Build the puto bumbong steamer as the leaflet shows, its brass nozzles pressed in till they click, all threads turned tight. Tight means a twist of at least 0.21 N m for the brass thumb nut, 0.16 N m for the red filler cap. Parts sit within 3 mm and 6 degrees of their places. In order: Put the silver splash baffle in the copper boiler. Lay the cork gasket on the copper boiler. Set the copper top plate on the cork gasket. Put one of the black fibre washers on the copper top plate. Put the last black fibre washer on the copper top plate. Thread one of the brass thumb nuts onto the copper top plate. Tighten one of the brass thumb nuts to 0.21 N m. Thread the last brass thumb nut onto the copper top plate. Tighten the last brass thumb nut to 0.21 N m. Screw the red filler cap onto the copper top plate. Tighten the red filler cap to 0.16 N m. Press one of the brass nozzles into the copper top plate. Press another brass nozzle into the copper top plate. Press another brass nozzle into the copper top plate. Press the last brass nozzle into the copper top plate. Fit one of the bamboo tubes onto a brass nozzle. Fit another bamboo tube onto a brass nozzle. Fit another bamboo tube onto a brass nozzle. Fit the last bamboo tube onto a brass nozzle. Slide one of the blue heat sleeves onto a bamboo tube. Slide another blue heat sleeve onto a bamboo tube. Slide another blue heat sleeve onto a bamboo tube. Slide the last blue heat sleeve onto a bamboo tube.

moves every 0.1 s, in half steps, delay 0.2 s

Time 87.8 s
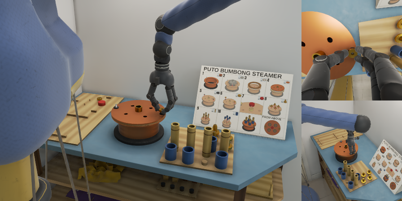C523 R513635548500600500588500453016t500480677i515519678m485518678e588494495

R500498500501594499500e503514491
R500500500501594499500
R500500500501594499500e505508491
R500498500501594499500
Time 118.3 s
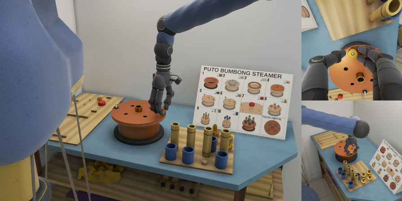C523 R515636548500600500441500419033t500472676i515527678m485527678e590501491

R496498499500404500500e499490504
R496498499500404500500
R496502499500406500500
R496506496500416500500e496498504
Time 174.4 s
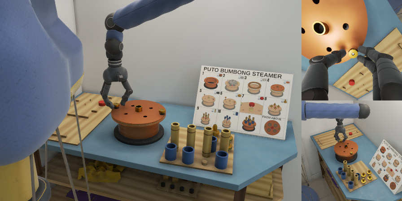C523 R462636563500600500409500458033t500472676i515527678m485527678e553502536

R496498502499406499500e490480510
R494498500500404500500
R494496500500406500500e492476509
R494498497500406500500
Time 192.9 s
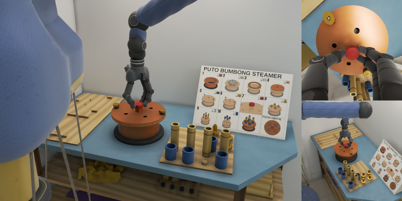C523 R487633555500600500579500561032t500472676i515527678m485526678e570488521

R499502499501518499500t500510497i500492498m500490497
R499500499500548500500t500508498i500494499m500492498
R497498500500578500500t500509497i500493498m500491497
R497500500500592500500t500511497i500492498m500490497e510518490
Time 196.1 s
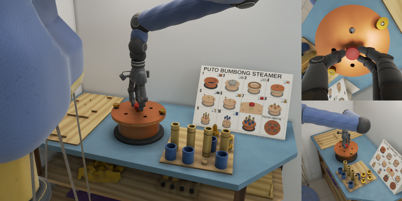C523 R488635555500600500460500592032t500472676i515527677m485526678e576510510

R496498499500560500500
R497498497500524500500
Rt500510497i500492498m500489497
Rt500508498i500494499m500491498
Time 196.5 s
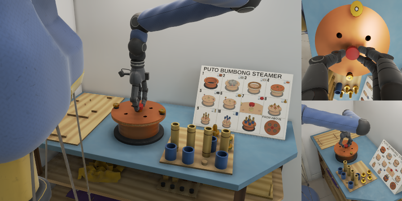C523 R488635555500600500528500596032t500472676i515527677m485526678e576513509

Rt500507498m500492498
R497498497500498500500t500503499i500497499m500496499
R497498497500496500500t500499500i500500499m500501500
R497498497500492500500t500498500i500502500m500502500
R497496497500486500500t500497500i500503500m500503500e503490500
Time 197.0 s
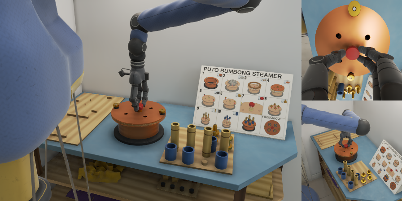C523 R488635555500600500530500595033t500472676i515527678m485527678e577513509

R499494499500460500500t500496500i500503500m500503500
R499494499500428500500t500497500
R499494499500412500500i500501500m500502500
R500494500500408500500t500499500m500502500e500484503
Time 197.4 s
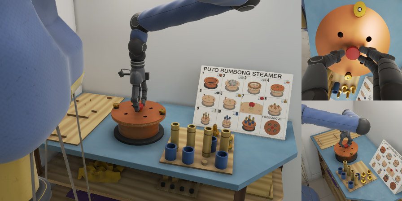C523 R488634555500600500514500599040t500468676i515531677m485530678e576512509

R500494500499408499500i500501500
R500494500499408499500t500499500
R500496500500408500500i500501501
R499498499500408500500e503488500
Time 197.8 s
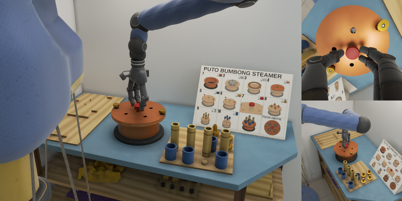C523 R488634555500600500455500589043t500466676i515532677m485532678e576509511

R499498499500408500500
R499496501500408500500
R497496500500408500500e499484504
R497496500500404500500
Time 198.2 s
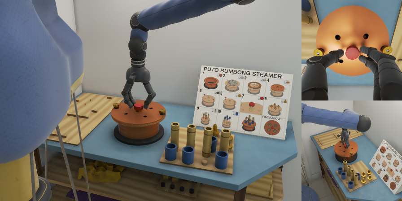C523 R488634556500600500408500538045t500466676i515533678m485533678e576507511

R497496500499404499500
R497498500499406499500
R497498500500406500500e499486504
R496498499499404501500
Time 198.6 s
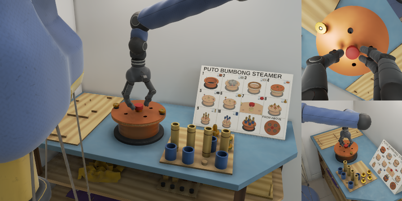C523 R488633556500600500409500459045t500466676i515533678m485533678e575504513

R496496499500402500500
R496496499500406500500e499486504
R497498497500404500500
R496496499500404500500
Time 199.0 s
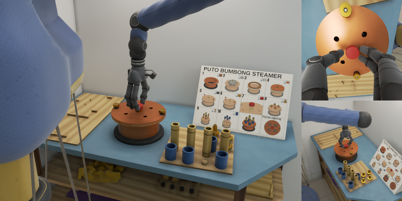C523 R488634556500600500451500413045t500466676i515533678m485533678e574501514

R497496497500404500500e494486506
R497498497500406500500
R497498497500406500500
R497496497500404500500e496486504
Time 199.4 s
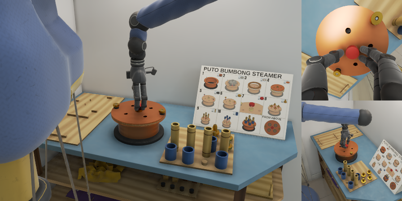C523 R487633556500600500531500405045t500466676i515533678m485533678e573498516

R497496497500404500500
R496498496500404500500
R496498496500404500500e494486506
R498496496499404499500
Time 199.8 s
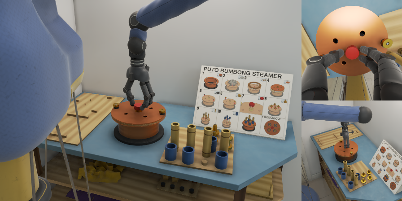C523 R487633556500600500582500442045t500466676i515533678m485533678e572494518

R500496497499404499500
R498500496499404501500e499486501
R497502497499406501500
R498504496500418500500
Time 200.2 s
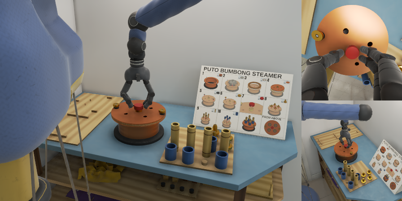C523 R487634556501600500598499521045t500466676i515533678m485533678e571491520

R499500499500452500500
hold
R499498499500498500500
hold
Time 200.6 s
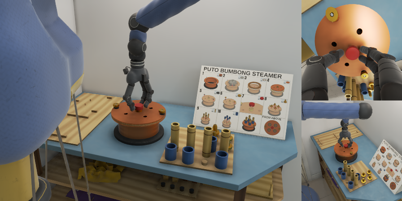C523 R487635555500600500571500571045t500466676i515533678m485533678e570489521

hold
Rt500504500i500494500m500495500
R497498497500502500500
R497498497500504500500t500504500i500494500m500495500
R496496499500504500500t500504500i500498500m500495500
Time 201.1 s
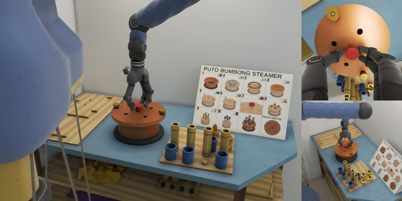C523 R487635555500600500570500571044t500466676i515533678m485533678e570489521

R497496497500504500500t500504501i500499500m500498500
R497498497501506499500t500503500i500496499m500496499
R499498499501508499500t500511496i500488496m500489496
R499498499500518500500t500519492i500482494m500483494
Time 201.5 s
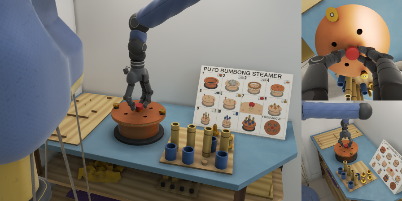C523 R487635555500600500572500569035t500471677i515528679m485528679e570489521

R496498499500548500500t500522491i500481494m500481494e504508496
R496496499500580500500t500522491i500481494
R497496500500594500500
R497496500501596499500e508516491
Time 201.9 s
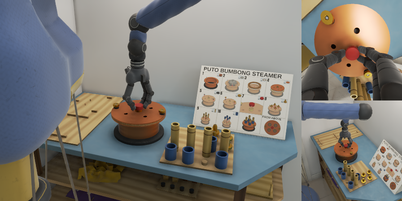C523 R487635555500600500584500554031t500472676i515526678m485526678e570490521

R497496500501596499500
R497496500500596500500
R497496500501596501500e511516486
R497496500503598500500
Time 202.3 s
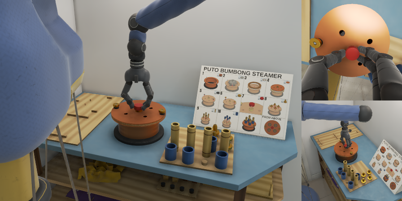C523 R487635556501600500599499484031t500472676i515526678m485526678e571494519

R497496500501598499500
R499496501501596499500e508512491
R500496500501596499500
R499496499503594500500
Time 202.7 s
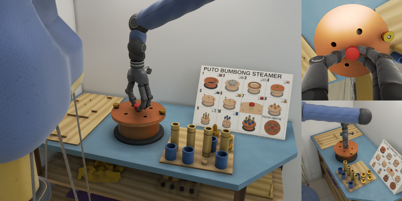C523 R487635556500600500569500428031t500473676i515526678m485526678e572498517

R499496499503596500500e511514486
R500496500500596500500
R499496499500596500500
R500496497501596499500e511514486
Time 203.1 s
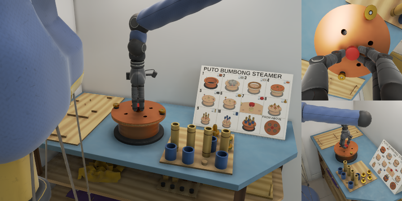C523 R488635556500600500494500400031t500472676i515526678m485526678e573501516

R500496497501596499500
R500496497501596499500e507510490
R498496496501596499500
R498496496501596499500
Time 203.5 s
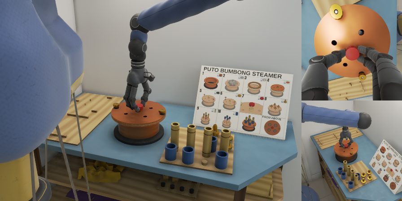C523 R488635556500600500428500430031t500472676i515526678m485526678e574504514

R498496496501596499500e507510490
R498496496501594499500
R497496497501594499500
R496496496501592499500
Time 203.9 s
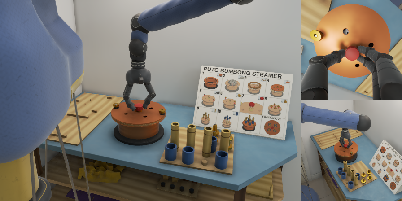C523 R488635556500600500401500488031t500472676i515526678m485526678e575507512

R496496496501592499500e501510496
R496496496499594499500
R496496496499592499500
R496496496500592500500e500510494
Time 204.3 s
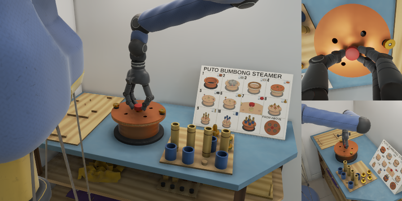C523 R488636556500600501422500563031t500472676i515526678m485526678e576510510

R496496496501592499500
R496496496500592500500
R494496497500592500500e501514493
R494496497499576499500
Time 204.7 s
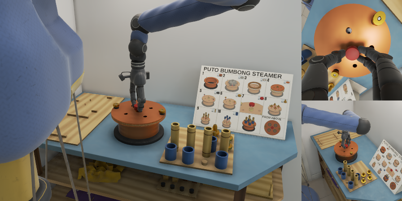C523 R488636555500600501482499598031t500472676i515526678m485526678e576512510

R494496497499538499500
hold
hold
R497494497t500518494i500485496m500485496
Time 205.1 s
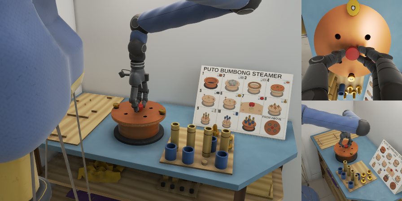C523 R488636555500600500533500594031t500472676i515526678m485526678e576515509

R497494497500494500500t500507498i500494499m500494499
R497494497500490500500t500499500i500501500m500501500
R497492497499482501500t500498500i500502500m500502500
R497492497499452501500t500497500i500502500m500503500e503488500
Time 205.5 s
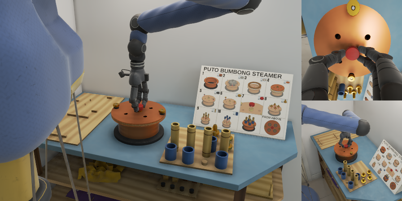C523 R488636555501600501531499595033t500472676i515527678m485527678e576515509

R499494499500420500500t500496499i500503499m500503499e504482501
R499494499500408500500m500503499
R500494500499408499500t500499500
R500496500499406499500t500499501i500502500m500502500e499490504
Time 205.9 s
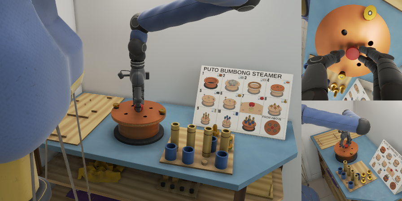C523 R488635555500600500489500599040t500468676i515530678m485531678e576512510

R500496500499406501500
R499496499499408501500e503486500
R499496499500408500500t500499500
R500496500500406500500
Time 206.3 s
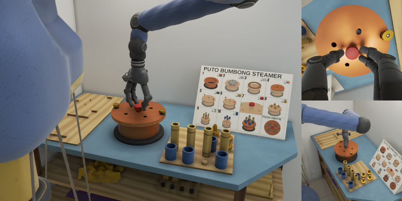C523 R488634556500600500426500568043t500466676i515532678m485532678e576510510

R500496500500406500500e500486503
R497496500500406500500
R497496500500408500500
R497498500500408500500
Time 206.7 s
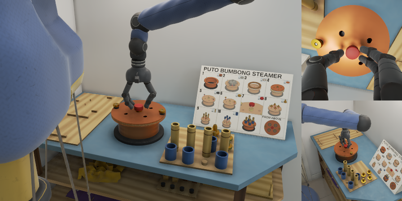C523 R488634556500600500400500502044t500466676i515532678m485533678e576507512

R497498500500406500500e496484507
R496498499499406499500
R494500500500406500500
R496506499500408500500
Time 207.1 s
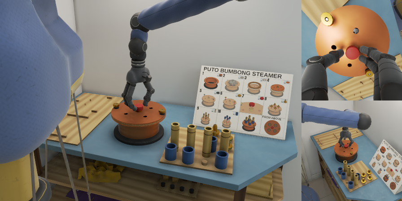C523 R488634556500600500423500436044t500466676i515532678m485533678e575504513

R499504499500428500500e497496503
R497498497500468500500
R497496497
R499498499500500500500
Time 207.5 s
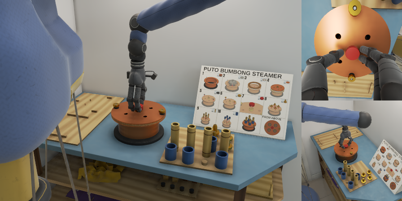C523 R488636556500600500469500405044t500466676i515532678m485533678e574503515

R499498499
hold
Rt500504500i500496500m500496500
R497496497501502499500
Rt500504500i500496500m500496500
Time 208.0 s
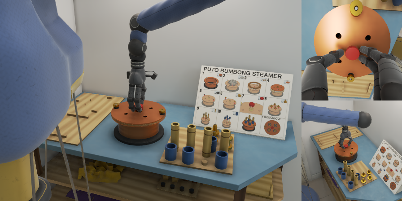C523 R488636556500600500472500404044t500466676i515532678m485533678e574502515

R499498499500504500500t500504500i500496500m500496500
R499498499t500504500i500496500m500496500
R499498499500504500500t500499500i500499500m500501500
R499498499500508500500t500508497i500494498m500494498
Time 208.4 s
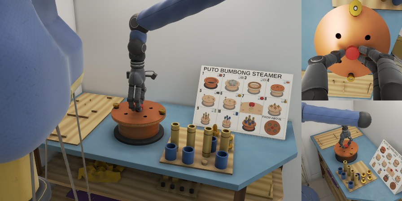C523 R488635556501600500470500405036t500470676i515529678m485528678e574502515

R499498499500512500500t500517494i500487496m500487496
R499498499500532500500t500523491i500483494m500482494
R497496497501564499500m500483495e503510494
R498496496501586499500i500482495m500483495
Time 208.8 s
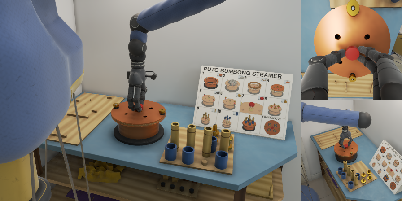C523 R488636556500600500464500407033t500472676i515527678m485527677e574503515

R498496496501594499500i500483495e507512490
R498496496501596499500
R497496497501596499500e507514490
R497496497500596500500
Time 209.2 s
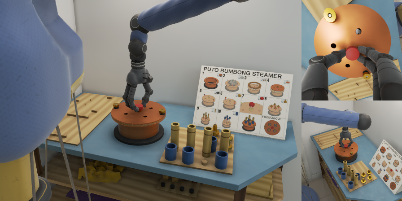C523 R488636556500600500424500435031t500473675i515526677m485526677e575505513

R497496497500596500500e507510490
R497496497501594499500
R496496496501596499500
R497496503501592499500i500487496m500480494e505510491
